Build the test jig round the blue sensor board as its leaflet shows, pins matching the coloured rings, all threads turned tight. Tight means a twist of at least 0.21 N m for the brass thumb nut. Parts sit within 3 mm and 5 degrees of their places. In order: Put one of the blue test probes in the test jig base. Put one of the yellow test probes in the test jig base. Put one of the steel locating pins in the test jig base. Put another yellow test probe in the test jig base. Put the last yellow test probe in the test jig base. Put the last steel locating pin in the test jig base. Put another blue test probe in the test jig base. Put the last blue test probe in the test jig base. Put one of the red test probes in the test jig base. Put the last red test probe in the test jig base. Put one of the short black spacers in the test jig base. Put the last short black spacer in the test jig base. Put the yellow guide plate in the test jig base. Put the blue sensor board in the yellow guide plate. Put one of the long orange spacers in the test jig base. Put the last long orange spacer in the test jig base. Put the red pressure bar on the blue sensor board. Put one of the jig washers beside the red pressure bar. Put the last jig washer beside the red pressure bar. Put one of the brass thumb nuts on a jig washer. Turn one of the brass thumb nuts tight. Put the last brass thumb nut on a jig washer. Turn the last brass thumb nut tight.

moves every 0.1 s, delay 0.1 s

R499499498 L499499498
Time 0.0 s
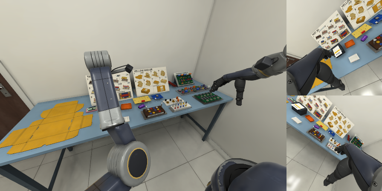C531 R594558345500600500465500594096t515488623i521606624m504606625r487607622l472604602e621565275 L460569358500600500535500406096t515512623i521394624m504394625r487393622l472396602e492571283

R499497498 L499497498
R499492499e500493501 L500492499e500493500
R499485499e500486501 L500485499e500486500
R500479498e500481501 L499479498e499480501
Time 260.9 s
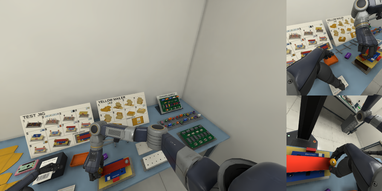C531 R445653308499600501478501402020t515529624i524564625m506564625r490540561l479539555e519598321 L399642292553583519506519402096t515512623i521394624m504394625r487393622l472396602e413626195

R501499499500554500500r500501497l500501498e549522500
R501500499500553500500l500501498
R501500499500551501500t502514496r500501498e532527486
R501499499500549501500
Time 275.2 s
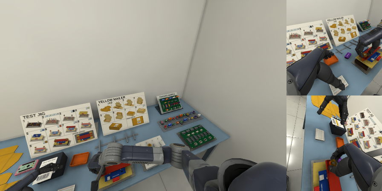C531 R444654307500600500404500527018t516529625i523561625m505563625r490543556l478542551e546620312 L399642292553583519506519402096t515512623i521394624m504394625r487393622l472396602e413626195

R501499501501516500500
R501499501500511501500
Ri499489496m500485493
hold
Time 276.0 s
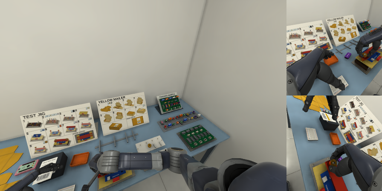C531 R444654308499600500414499551018t514529624i524560625m506564625r490543556l478542551e543623308 L399642292553583519506519402096t515512623i521394624m504394625r487393622l472396602e413626195

R501499501501517500500
R501499501500517500500e487500498
R501499501500516500500
R501499501500511500500
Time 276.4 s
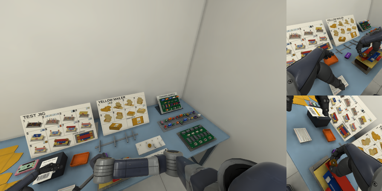C531 R444654308500600501429499571017t512530624i525560624m506564625r490543556l478542551e538624306 L399642292553583519506519402096t515512623i521394624m504394625r487393622l472396602e413626196

hold
Rt512529488m499484493
hold
Rt510523492i498492497m500487495
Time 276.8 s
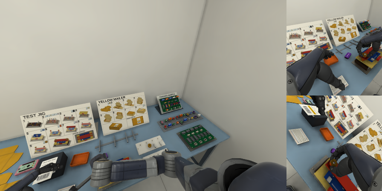C531 R444654308500600500434499575017t511530624i525560624m505564625r490543556l478542551e536624306 L399642292553583519506519402096t515512623i521394624m504394625r487393622l472396602e413626196

R502499502500500499500t503508498i499497499m501496498
R502499502500497499500t500499500i500501500m501501500
R502499501500483499500t500498500i500502500m500502500
R503499501500468499500t500497500i500503500m500503500
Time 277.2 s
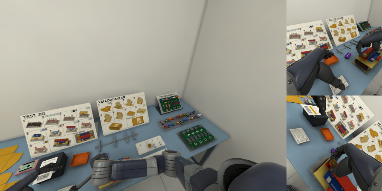C531 R444654308500600500430500571020t511527624i525561625m506565625r490543556l478542551e537624306 L399642292553583519506519402096t515512623i521394624m504394625r487393622l472396602e414626196

R503500500500460500500t500497500i500504500m500504500e524489516
R502500499500458500500t502495500i500508500m500505500r500498504l501498503
R501500499500458500500t503497500i499507500m500503500l500499503
R501499499499461501500t503499500m500501500r500498507l500499504
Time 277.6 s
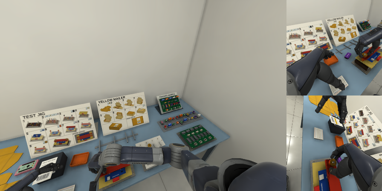C531 R444654308501600501402501520031t512523624i525568625m506570625r490542558l478541553e545620312 L399642292553583519506519402096t515512623i521394624m504394625r487393622l472396602e413626195

R501498499499476501500i499501501r500499504l500499502
Rt501501500r500500504l500500502
Rr500500502l501498503
Rt501504500i499496500m500496500r500499503l501499504
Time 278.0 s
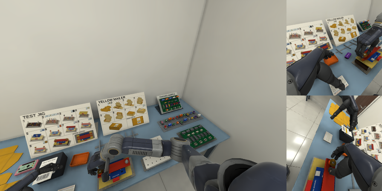C531 R444654308500600501400500492032t514523624i524570626m506570625r490541563l478540556e547615316 L399642292553583519506519402096t515512623i521394624m504394625r487393622l472396602e413626195

Rt501505500i499494500m500495500
Ri500494500m500495500
Rt500504500i500494500m500495500
Rt500499500i500499500m500495500
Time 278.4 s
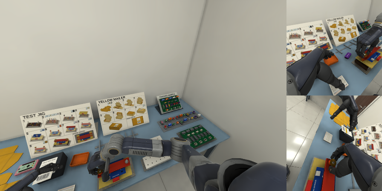C531 R444654308500600500400500492023t515527624i524565626m506565625r490540566l479539559e547615316 L399642292553583519506519402096t515512623i521394624m504394625r487393622l472396602e413626195

Rm500495500
Rt501507499i499495499m500498499
Rt502518495i499489497m500493496r500501498l500500498
Rr500500497l501500497
R502500499500507500500t502519494i498489496m500492496
R501500499500514500500t502519494i498488496m499491496r500500497l501501497
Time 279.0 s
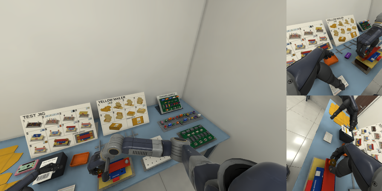C531 R445654308500600500400500492019t515528624i524563626m506563625r490540564l479539558e547615316 L399642292553583519506519402096t515512623i521394624m504394625r487393622l472396602e413626195

R501499499500517500500r500500497e499505495
R501499499500518500500t504519494l500500498
R501499499501517500500r499500497l500500498
R501499499501516500500t507522493i497488496m500490496l500500498
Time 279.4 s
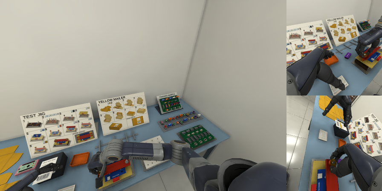C531 R444654308501600500401501516018t511529624i525562625m506562625r491540561l479540555e546618314 L399642292553583519506519402096t515512623i521394624m504394625r487393622l472396602e413626195

R501499500500510501500t509524491i497487495m500489495r500501497l500500498
R501499500500504501500t511527490i497487495m500487494r500501498l500501498
Rt512527490i497487495
Rr500501499
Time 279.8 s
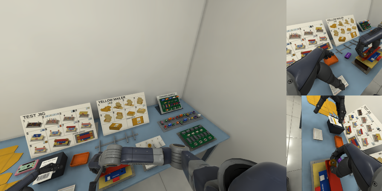C531 R444654308500600500405500531017t509529623i525561625m507563625r490541558l479540552e545620311 L399642292553583519506519402096t515512623i521394624m504394625r487393622l472396602e413626195

R501499500500501500500t513527490l500501499
R501499500500507500500
R501499499500513500500t514527490r499501499
R501499499500515500500
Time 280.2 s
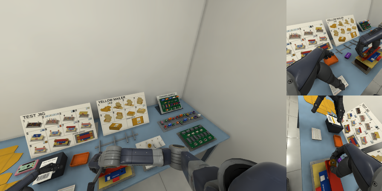C531 R444654308500600500407500537017t509529624i524561625m507563625r490541557l478542551e545621311 L399642292553583519506519402096t515512623i521394624m504394625r487393622l472396602e413626195

R501500499500516500500
R501500499500516500500t515528489i497486495r500501500e490502497
R501499499500515500500
R501499499500509500500t517528489
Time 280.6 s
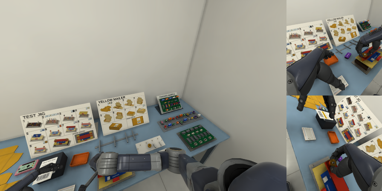C531 R444654308500600500418500557017t509529623i524561625m507563625r490542556l478542551e542623308 L399642292553583519506519402096t515512623i521394624m504394625r487393622l472396602e413626195

R501499499500504500500
Rt518528489
hold
Rt514522493i497489496m498490496
R501500499t505507499i499496499m499496499
Rt500499500i500501500m500501500
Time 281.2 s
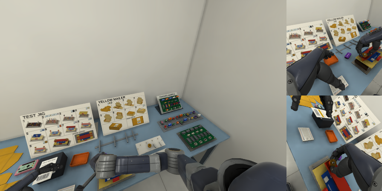C531 R444654308500600500421500561017t509529624i524561625m507563625r490543556l478542551e540623308 L399642292553583519506519402096t515512623i521394624m504394625r487393622l472396602e413626195

Rt501498500i500502500m501502500
Rt501497500i500503500m501503500
Rt502496500i500504500m501504500
Rt504493500i500510500m500508500r500499502l500499504
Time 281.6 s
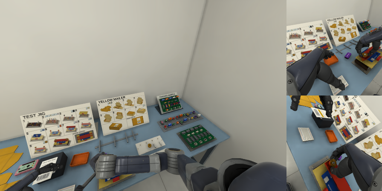C531 R444654308500600500421500562023t508526624i525563625m507566625r490543556l478542551e540623308 L399642292553583519506519402096t515512623i521394624m504394625r487393622l472396602e413626195

Rt505495501i499508500m499505500r500498506l500499503
Rt505498501m499503500r500498506l501498506
Rr500500502l500499503
R501498500r500499503l500500503
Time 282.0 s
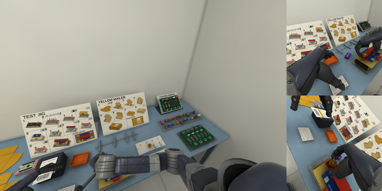C531 R444654308500600500422500562036t513521624i524572625m507572625r490541561l478540555e540623308 L399642292553583519506519402096t515512623i521394624m504394625r487393622l472396602e413626195

R503490500r500499503l500500502
R508483502
R520485507r500500502
R531489512500501500500t501500500l501500501
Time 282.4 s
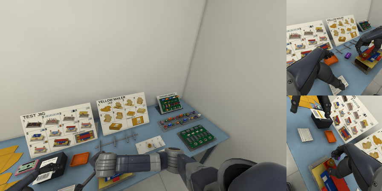C531 R446650308500600500421500562036t514521625i524572625m507572625r490540565l478540558e540622308 L399642292553583519506519402096t515512623i521394624m504394625r487393622l472396602e413626195

R534494513500506500500e526504496
R532497512500511499500e520505494
R532498514500514499500e518507489
R535498515500516500500e520508486
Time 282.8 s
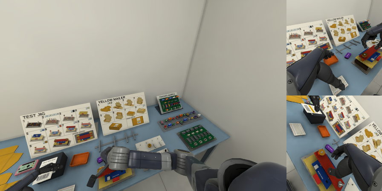C531 R459647314500600500427500569036t515521625i524572625m507572625r490540566l479540559e551625306 L399642292553583519506519402096t515512623i521394624m504394625r487393622l472396602e413626195

R539498518500517500500
R541499521500517500500i500501500m500501500
R542499524500516499500
R542500526500516499500e521503486
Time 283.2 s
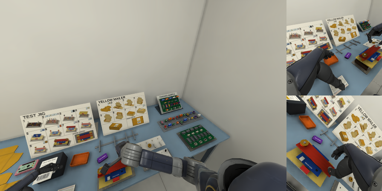C531 R475647322500600500447500585036t515521625i524572625m507572625r490540566l479540559e561629298 L399642292553583519506519402096t515512623i521394624m504394625r487393622l472396602e413626195

R541501528500516500500e520502487
R539502529500516500500t500499500e516502487
R536504528500516499500e511501489
R532506527500516499500e507501492
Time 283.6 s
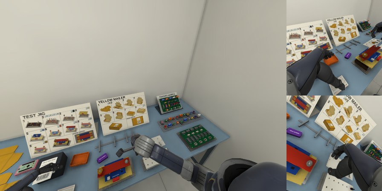C531 R493647335500600499469500595037t515521625i524573625m507573625r490540566l479540559e569631292 L399642292553583519506519402096t515512623i521394624m504394625r487393622l472396602e413626195

R528508525500517500500e504502494
R526511523501516500500e503502495
R525515523501511499500e505501492
R523519522e507501490
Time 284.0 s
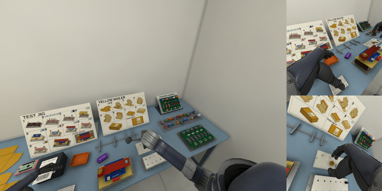C531 R506651347500600499494501600037t515520625i524573625m507573625r490540566l479540559e572631288 L399642292553583519506519402096t515512623i521394624m504394625r487393622l472396602e413626195

R519526518500501500500e507503487
R514530513e504504485
R508526507e501504487
R503519502e499503491
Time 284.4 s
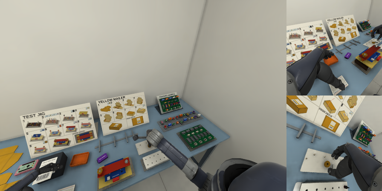C531 R514662355501600499498501600038t515520625i524573625m507573625r490540566l479540559e574632283 L399642292553583519506519402096t515512623i521394624m504394625r487393622l472396602e413626195

R501510500e499502496
hold
hold
hold
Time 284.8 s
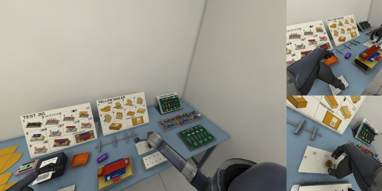C531 R514667356501600499498501600038t515520625i524573625m507573625r490540566l479540559e574633280 L399642292553583519506519402096t515512623i521394624m504394625r487393622l472396602e413626195

R501506499
R500513498501500501500t500505500i500496500m500496500
R500514498t500506500i500495500m500495500
R501512499t500506500i500495500m500495500
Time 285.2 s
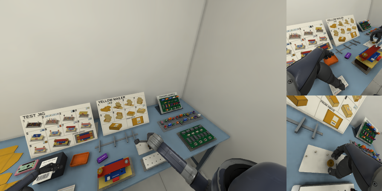C531 R514671356500600500498500600033t515523625i524571625m507571625r490540566l479540559e574634278 L399642292553583519506519402096t515512623i521394624m504394625r487393622l472396602e413626195

R501507500t500505500i500495500m500495500
Rt500505500i500495500m500495500
Rt500505500i500495500m500495500
Rt500502500i500499500m499500500
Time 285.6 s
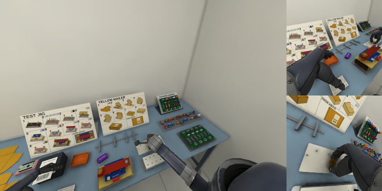C531 R514674356500600500498500600022t515528625i524566626m507565625r490540566l479540559e573635276 L399642292553583519506519402096t515512623i521394624m504394625r487393622l472396602e413626195

Rt501508498i499497499m499498499r500501499
Rt501514496i499494498m499495498r500500497l500500497
R501500499t501516495i499492498m500493497
Ri499492497r500500497
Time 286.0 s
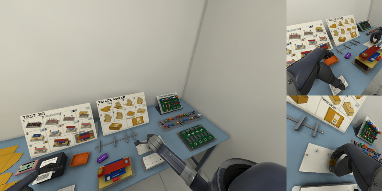C531 R514674356500600500498500600020t515530624i524565626m506565625r490540564l479540557e573635276 L399642292553583519506519402096t515512623i521394624m504394625r487393622l472396602e413626195

R501498499t501515495i499490497m500492497r500500497l501501498
R500491499l501501498
R500481499r500500497l500501498
R499470498e504494515
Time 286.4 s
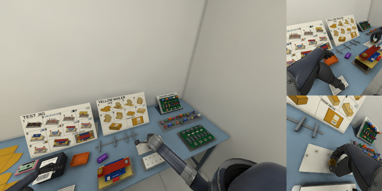C531 R514671356500600500498500600019t515530624i525564625m506564625r490540561l479541555e573635277 L399642292553583519506519402096t515512623i521394624m504394625r487393622l472396602e413626195

R497463495i498491498r500501497l500500498e504492520
R491461490e499493521
R487464487500499500500l500501498e496494521
R489475489500492500500
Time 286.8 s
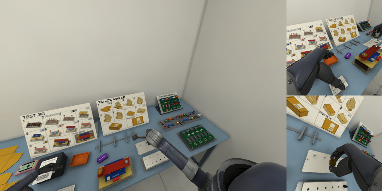C531 R511655353500600501498499600019t515530624i524564626m506564625r490541558l479541553e574632284 L399642292553583519506519402096t515512623i521394624m504394625r487393622l472396602e413626195

R493487492500485500500t502516495r499501499
R496493494500483500500
R496495494500482500500
R496495494500482500500r500502499l500500499
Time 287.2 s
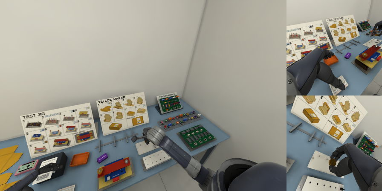C531 R508650350500600500477500597019t515530624i524564626m506564625r490542557l478542552e576630287 L399642292553583519506519402096t515512623i521394624m504394625r487393622l472396602e413626195

R495495494500482500500e512492504
R494495493500482500500
R494495492500482500500
R493496492500482501500
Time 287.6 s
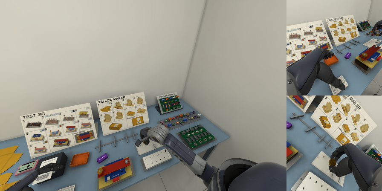C531 R505648347500600500451500587019t515530624i524564626m506564625r490543556l478542551e581627288 L399642292553583519506519402096t515512623i521394624m504394625r487393622l472396602e413626195

R493496493500482501500
R494497493500482500500
R493497492500482500500
R492497491500483500500
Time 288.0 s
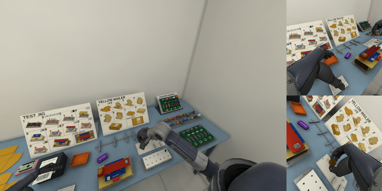C531 R502646344500600501428500570019t515530624i524564626m506564625r490543556l478542551e584624290 L399642292553583519506519402096t515512623i521394624m504394625r487393622l472396602e413626195

R492498491500483500500e506490511
R492499491500482500500
R492499491499482500500
R491498490499482501500
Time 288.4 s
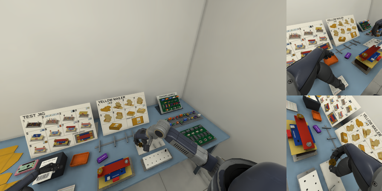C531 R498646340500600500412500548019t515530624i524564626m506564625r490543556l478542551e586620295 L399642292553583519506519402096t515512623i521394624m504394625r487393622l472396602e413626195

R491499490500482501500i498490497
R491500490500482500500
R492500491500483500500
R492499491500482500500
